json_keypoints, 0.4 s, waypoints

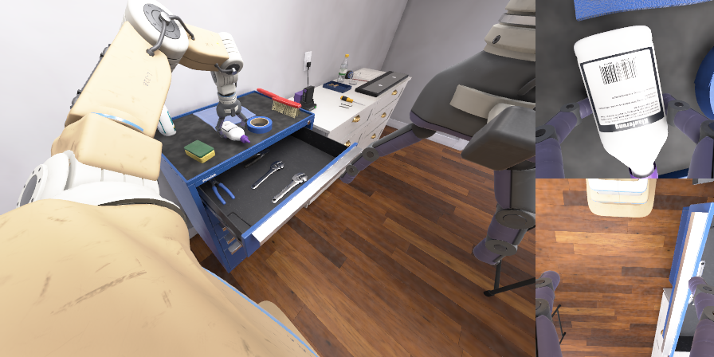R 282 40 380, 0 0 -100, 0 100 0, 126, tips 0 -74 146, 0 74 147. L 427 632 163, 9 17 -98, 98 -20 6, 58, tips 0 41 146, 0 -34 146. Camera 78 63 550, 49 51 -71, 72 -70 0
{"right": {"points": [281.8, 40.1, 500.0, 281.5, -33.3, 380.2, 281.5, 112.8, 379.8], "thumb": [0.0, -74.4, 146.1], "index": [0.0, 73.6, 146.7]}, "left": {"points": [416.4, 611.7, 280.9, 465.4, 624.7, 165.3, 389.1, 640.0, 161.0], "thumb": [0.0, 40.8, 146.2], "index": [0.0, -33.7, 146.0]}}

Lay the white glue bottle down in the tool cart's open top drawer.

{"right": {"points": [281.4, 39.3, 500.3, 281.2, -33.9, 380.4, 281.2, 112.2, 380.2]}, "left": {"points": [416.4, 611.1, 322.7, 457.4, 625.9, 206.7, 397.2, 637.9, 203.3], "thumb": [0.0, 23.6, 142.9], "index": [0.0, -9.0, 139.9]}}
